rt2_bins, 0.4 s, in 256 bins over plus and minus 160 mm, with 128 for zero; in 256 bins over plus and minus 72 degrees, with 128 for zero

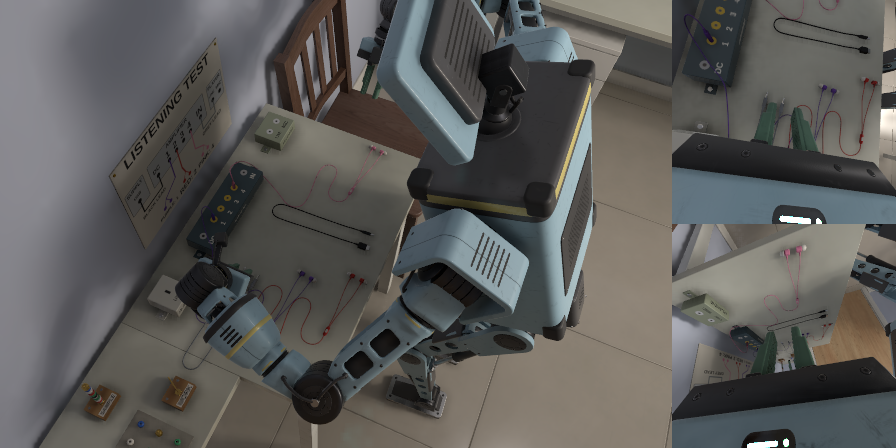R 400 -256 204, 4 59 -81, -100 8 1, 22. L 482 287 117, -1 -60 -80, -100 2 1, 22. Base. Camera 59 793 1400, 19 -47 -86, -91 -41 2

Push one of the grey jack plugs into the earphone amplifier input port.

0 128 128 128 128 128 128 204 155 138 97 127 128 124 204 128 128 128
